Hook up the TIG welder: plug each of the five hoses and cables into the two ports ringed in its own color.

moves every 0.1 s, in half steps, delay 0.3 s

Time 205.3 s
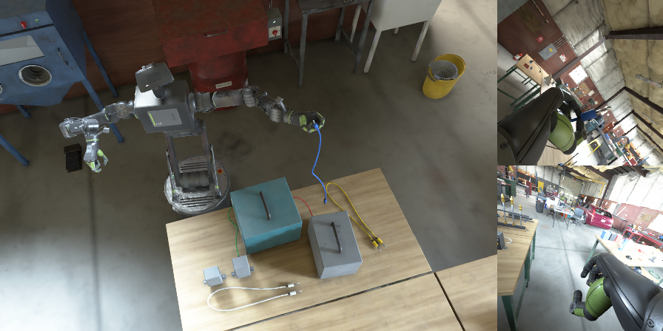C559 R288918499527590467473474407015t517525606i517568607m506544574r490540566l479539559e230923567 L550832486536485408409515462000t516464606i520446608m506455562r490457555l478458551e485885577

Lt504483490i504516489
Lt503484491i503515490
Lt502488494i502511493
Lt503491496i502509495
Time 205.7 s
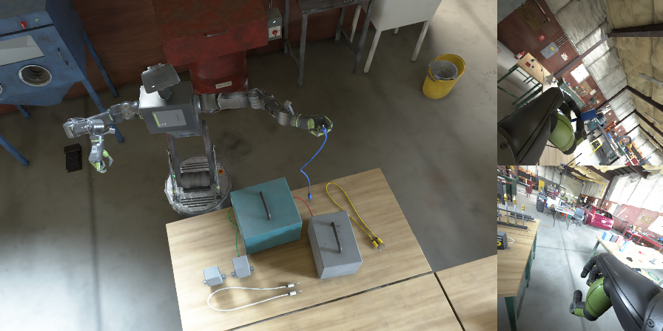C559 R295917497526591468474474407015t517525606i517568607m506544574r490540566l479539559e231923566 L558836484536487408408514462000t516463606i519446608m506455562r490457555l478458551e486885577

Lt502491496
hold
hold
Lt503490495
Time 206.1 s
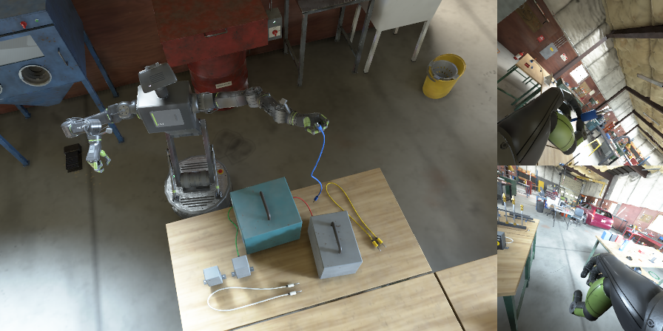C559 R292918498526591467474474407015t517525606i517568607m506544574r490540566l479539559e230923567 L555834485536486408408514462000t516464606i521446608m506455562r490457555l478458551e485885577

Lt503488494i499511493
Lt503486492i500513491
Lt503484491i500514490
Lt504483490i503516489
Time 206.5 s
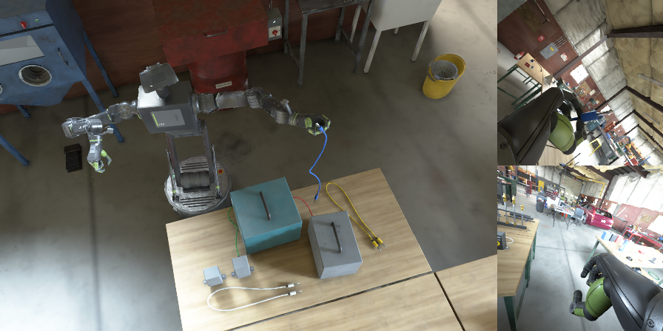C559 R293917498526591467474474407015t517525606i517568607m506544574r490540566l479539559e230923567 L556835485536486408408514462000t516464606i522446608m506455562r490457555l478458551e485885577

Lt505481489i504517488
L491498506502502500500
L477504512504504503500
L461514521507508507500t504482489
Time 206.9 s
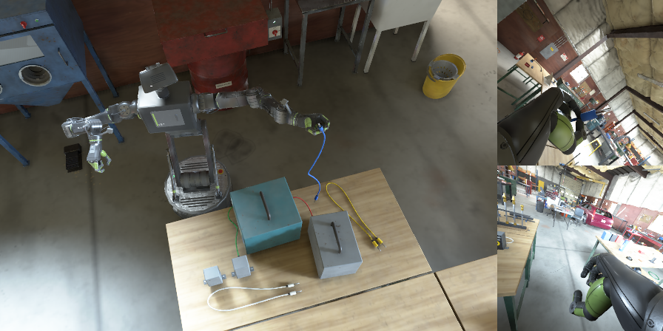C559 R293917497526591467474474407015t517525606i517568607m506544574r490540566l479539559e230923567 L556835484536486408408514462000t516463606i519446608m506455562r490457555l478458551e485885577

L444528530512514510500
L435540535516516511500
L437552535519516510500
L443560532520516504500
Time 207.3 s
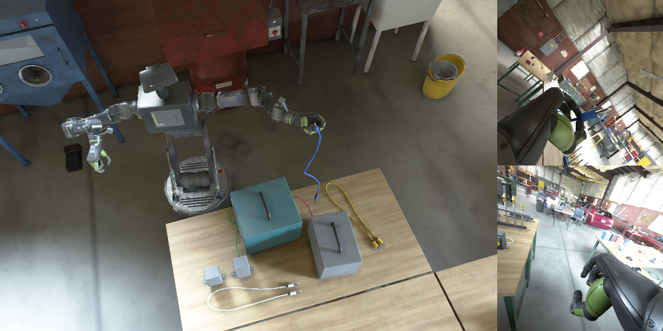C559 R293917497526591467474474407015t517525606i517568607m506544574r490540566l479539559e230923567 L550838487532491406406512467000t515463606i519446608m506455562r490457555l478458551e487887582

L449568531518514499500
L455572532519514497500
L459574533519514497500
L462574531519512497500
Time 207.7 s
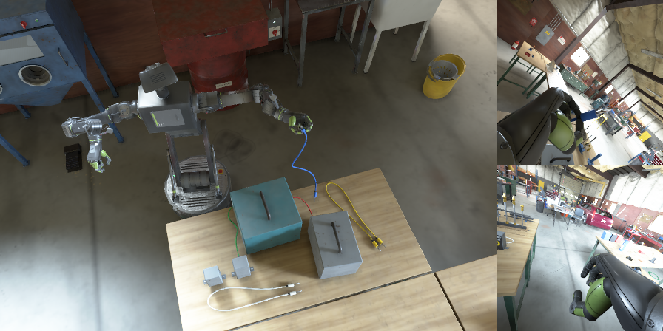C559 R293917498526591467474474407015t517525606i517568607m506544574r490540566l479539559e230923567 L537850494522506403403511479000t515463606i519446608m506455562r490457555l478458551e492898593

L464574532519512497500
L464574530519512497500
L464574528519512497500
L464578528519510497500e491560527
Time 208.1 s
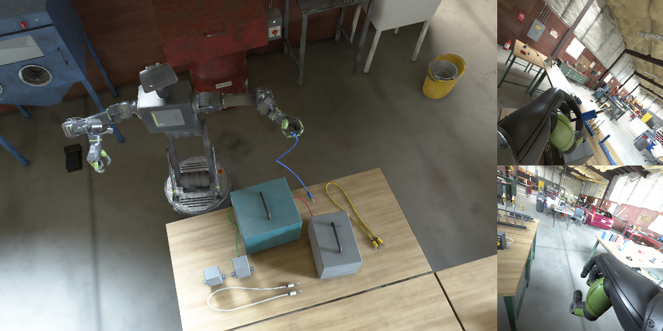C559 R293917498526591467474474407015t517525606i517568607m506544574r490540566l479539559e230923567 L528868501513519403402515489000t515463606i519446608m506455562r490457555l478458551e495913600

L467578526518506499500e489556526
L474564522514504501500e489546516
L486530512506502499500e494524511
L495506503t504483490i503516489e499502506
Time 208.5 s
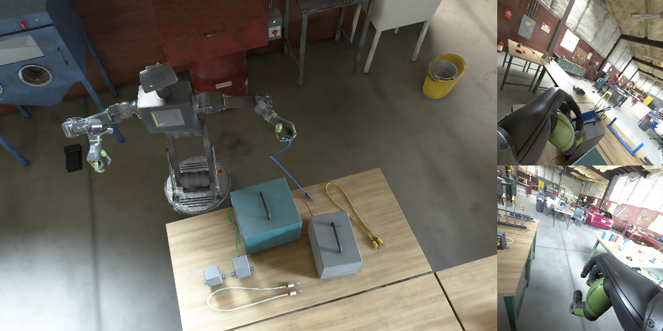C559 R293917498526591467474474407015t517525606i517568607m506544574r490540566l479539559e230923567 L521886506507532406402517499000t515463606i519446608m506455562r490457555l478458551e493928605

Lt504485491i503515490e500498498
Lt503489495i502511494
Lt503491496i501509495
hold
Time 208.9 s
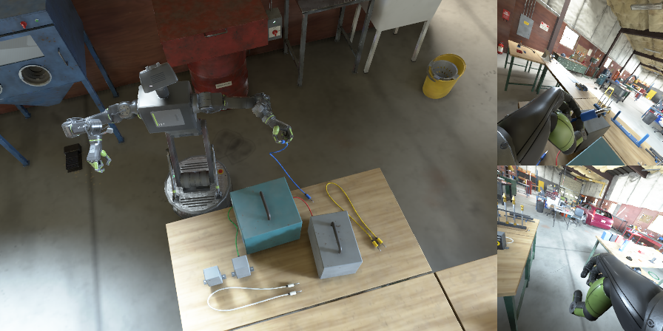C559 R293917498526591467474474407015t517525606i517568607m506544574r490540566l479539559e230923567 L518892508506536407402518501000t516463606i519446608m506455562r490457555l478458551e492934608

hold
hold
L498498500
hold
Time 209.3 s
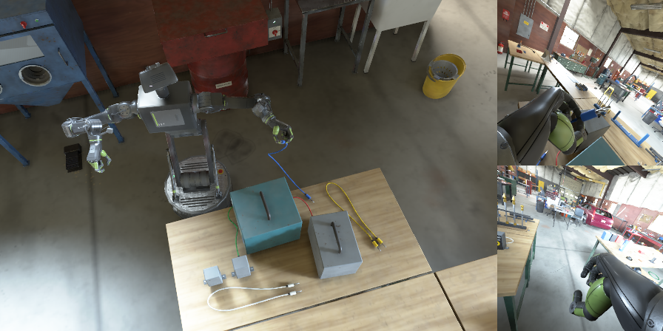C559 R293917498526591467474474407015t517525606i517568607m506544574r490540566l479539559e230923567 L518892508506536407402518501000t516464606i519446608m506455562r490457555l478458551e492935608

hold
L498498502
hold
hold
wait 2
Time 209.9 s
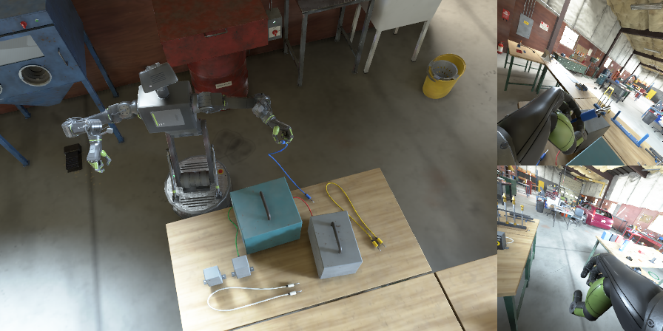C559 R293917498526591467474474407015t517525606i517568607m506544574r490540566l479539559e230923567 L518892508506536407402518501000t516464606i519446608m506455562r490457555l478458551e492934608

B501504498
B503514495
B506525492
B509535489
B511543486
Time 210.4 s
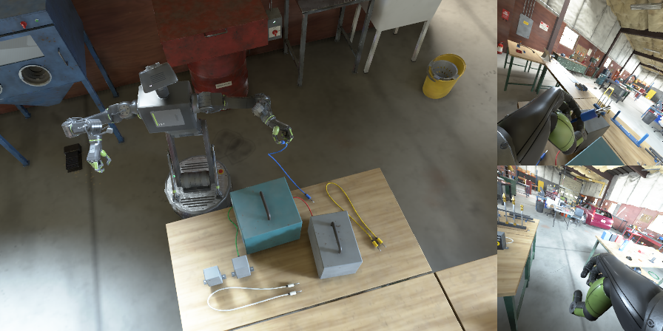C559 R293917498526591467473474407015t517525606i517568607m506544574r490540566l479539559e231923567 L518892507505536407402518501000t516464606i519446608m506455562r490457555l478458551e492935608

B513551483
B514555482
B515557481
B515557480
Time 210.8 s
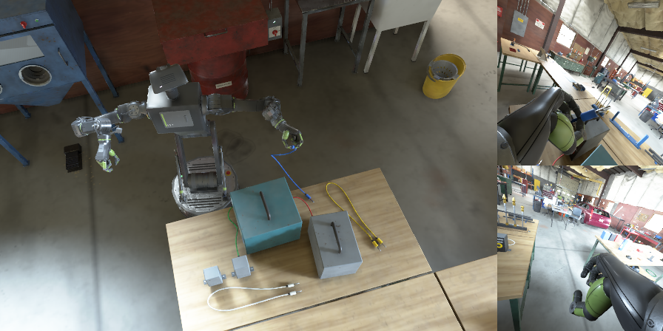C559 R306917498525591466470474408015t517525606i517568607m506544574r490540566l479539559e244923568 L532892499502536407402518505000t516464606i519446608m506455562r490457555l478458551e507935601

B515556481
B514553482
B512547484
B510540486
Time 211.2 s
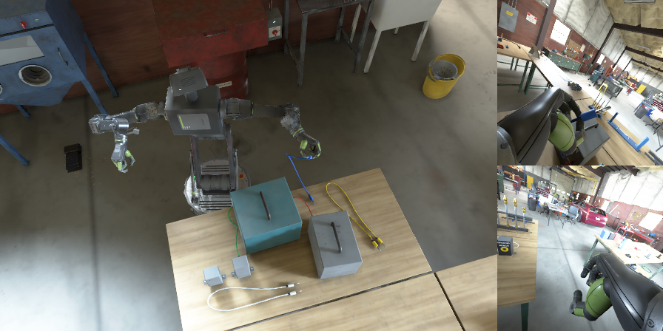C559 R326917496523591465465474410015t517525606i517568607m506544574r490540566l479539559e267923571 L551893484496536407402517511000t516464606i519446608m506455562r490457555l478458551e531934588

B508532490
B505522493
B503511496
hold
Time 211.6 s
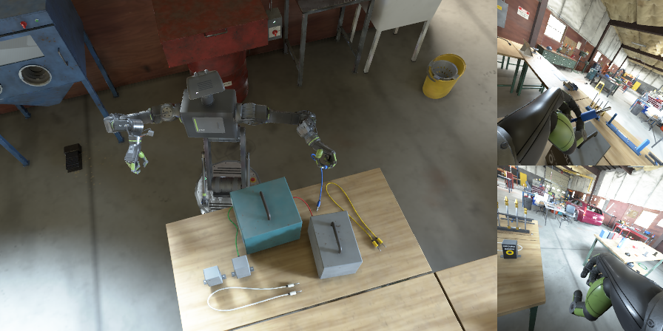C559 R341917493521591464461474412015t517525606i517568607m506544574r490540566l479539559e286923572 L566893471492537407403517515000t516464606i519446608m506455562r490457555l478458551e552934575

hold
hold
hold
hold
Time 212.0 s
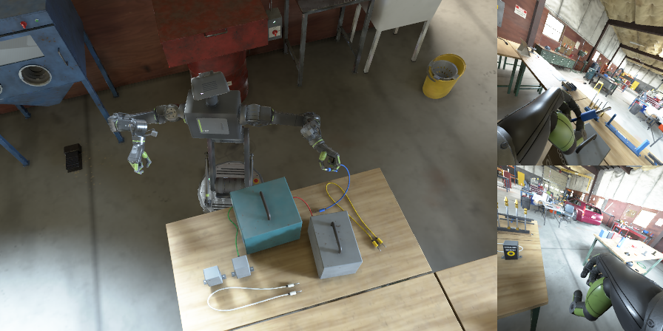C559 R344917493521591464460474412015t517525606i517568607m506544574r490540566l479539559e292922572 L568892469491536407403518516000t516464606i519446608m506455562r490457555l478458551e557934571

hold
hold
hold
hold
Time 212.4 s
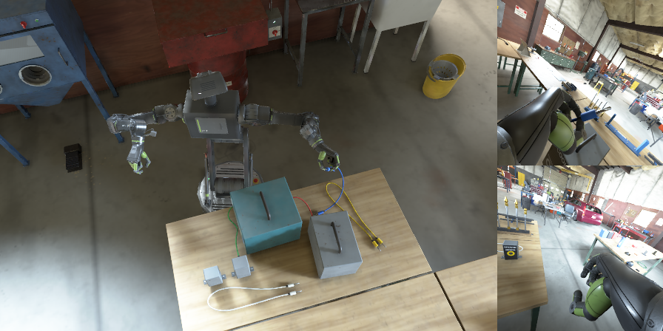C559 R344917493521591464460474412015t517525606i517568607m506544574r490540566l479539559e292923571 L567893469491536407403518516000t516464606i519446608m506455562r490457555l478458551e557935572

hold
hold
hold
hold
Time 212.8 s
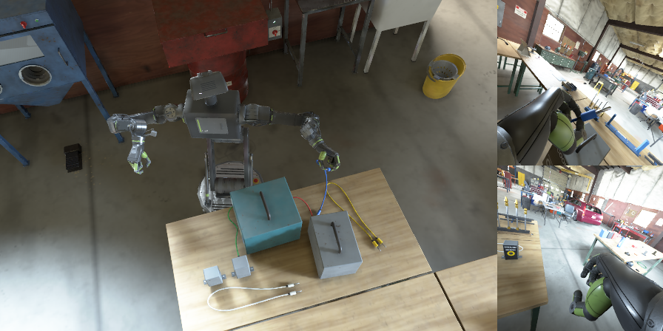C559 R344917493521591464460474412015t517525606i517568607m506544574r490540566l479539559e292923571 L568893469491536407403518516000t516464606i519446608m506455562r490457555l478458551e557935572

hold
hold
hold
hold
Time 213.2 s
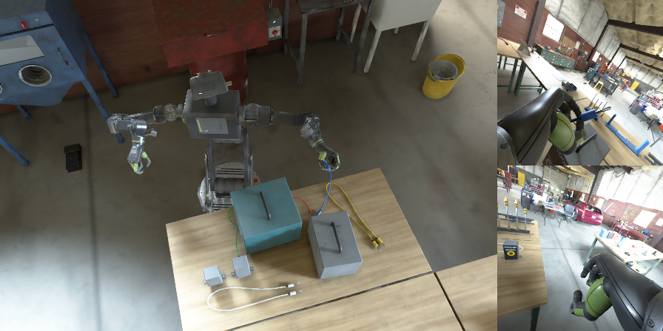C559 R344917493521591464460474412015t517525606i517568607m506544574r490540566l479539559e292923571 L568893469491536407403518516000t516464606i519446608m506455562r490457555l478458551e557935572

hold
hold
hold
hold
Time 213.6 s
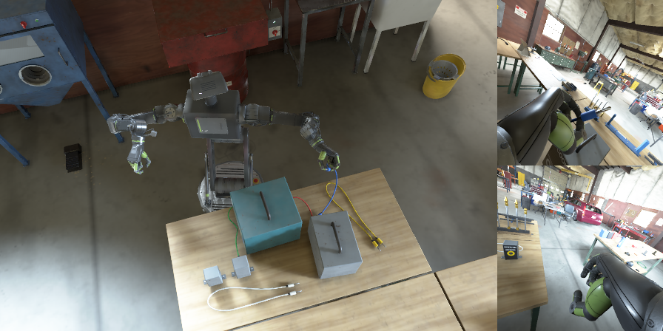C559 R344917493521591464460474412015t517525606i517568607m506544574r490540566l479539559e292923571 L568893469491536407403518516000t516464606i519446608m506455562r490457555l478458551e557935572

hold
hold
L513494506498498502500
L530490512497496504500
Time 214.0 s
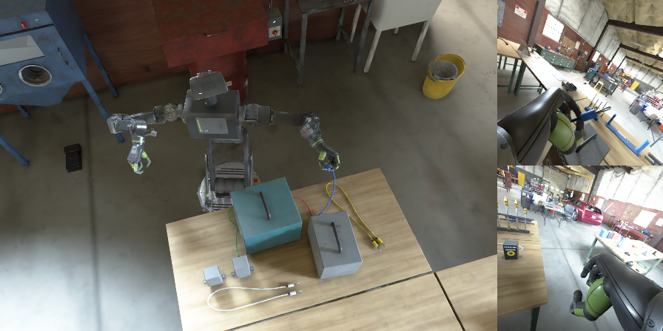C559 R344917493521591464460474412015t517525606i517568607m506544574r490540566l479539559e292923571 L568893469491536407403518516000t516464606i519446608m506455562r490457555l478458551e557935572

L553484520495494505500
L570478527493492507500
L582476531491490506500
L582476530491490506500
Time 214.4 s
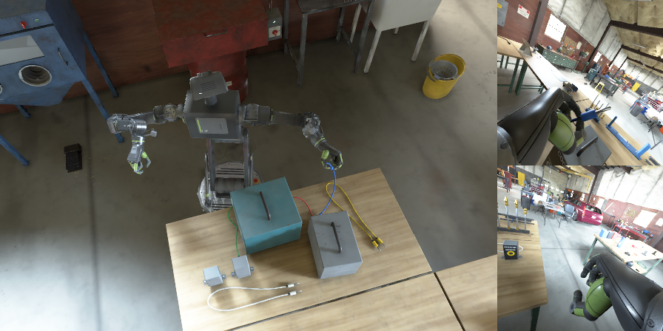C559 R344917493521591464460474412015t517525606i517568607m506544574r490540566l479539559e292923571 L572891470492535407402516514000t516464606i519446608m506455562r490457555l478458551e557935572

L582474530492490509500t503490495i502510494
L578474529492490509500t503488494i502512493e504484499
L578474529491488506500t503486492i503513491
L580476531491488506500t504484491i503515490
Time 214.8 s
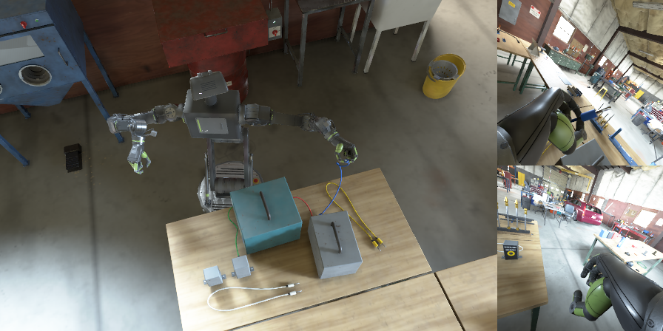C559 R344917493521591464460474412015t517525606i517568607m506544574r490540566l479539559e292923571 L590886476497529404401511507000t516464606i519446608m506455562r490457555l478458551e556937571

L579476533490488508500t504483490i503516489
L570484538492488511500t504481489i504517488
L538504550499488508500
L499526559507490505500
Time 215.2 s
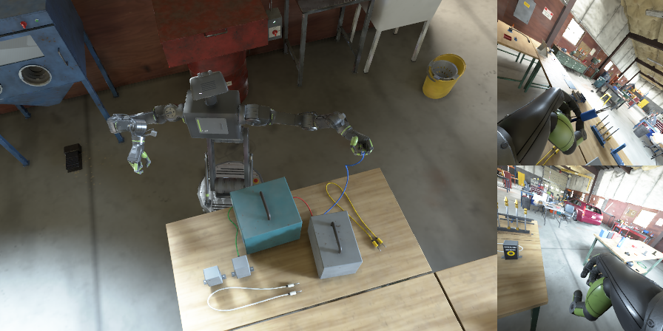C559 R344917493521591464460474412015t517525606i517568607m506544574r490540566l479539559e292923571 L608881483503522403400505499000t516464606i519446608m506455562r490457555l478458551e557934570

L467540559512494502500t504483490i504516489
L448544551514496501500t504482489e485552526
L441550544516498501500i504517488
L438552539516498503500
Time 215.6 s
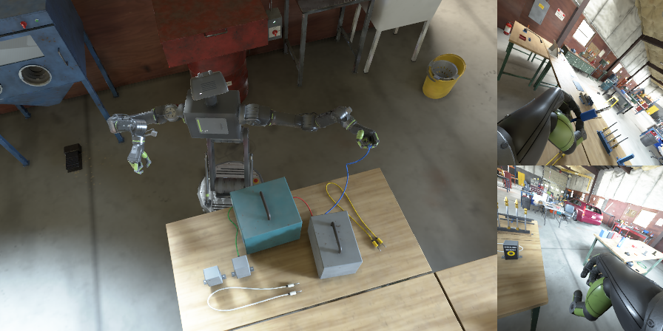C559 R344917493521591464460474412015t517525606i517568607m506544574r490540566l479539559e292923571 L614884493508524403400500491000t516463606i519446608m506455562r490457555l478458551e557936570

L437556531516498503500
L439562521516498503500
L442566505517500505500
L444570494519500506500e483526523
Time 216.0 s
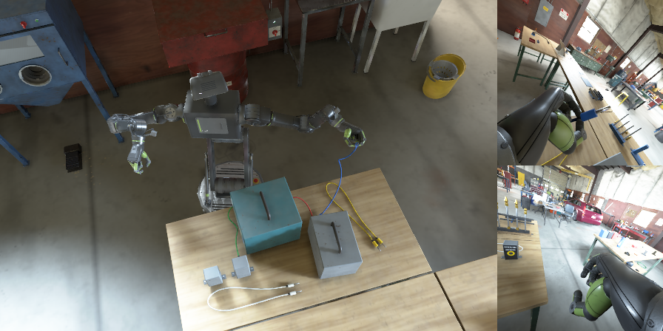C559 R344917493521591464460474412015t517525606i517568607m506544574r490540566l479539559e292923571 L602896503510534406401500489000t516463606i519446608m506455562r490457555l478458551e553947575

L448572486521500508500e487518524
L452572483519500508500e488514518
L453570481519500508500e491514515
L455572479519500508500t504483490i504516489e492510513
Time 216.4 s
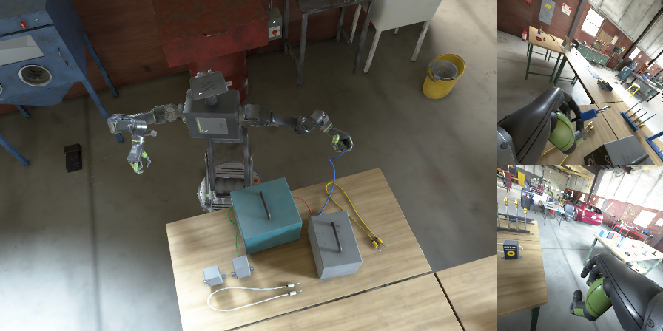C559 R344917493521591464460474412015t517525606i517568607m506544574r490540566l479539559e292923571 L590912503510546412401498487000t516463606i519446608m506455562r490457555l478458551e549955580

L457572478519500508500t503486492i503514491e494506511
L458572476519500508500t503490495i502510494e496504509
L462574475519500508500t503491496i502509495e499500504
L469574472519502508500e504496501
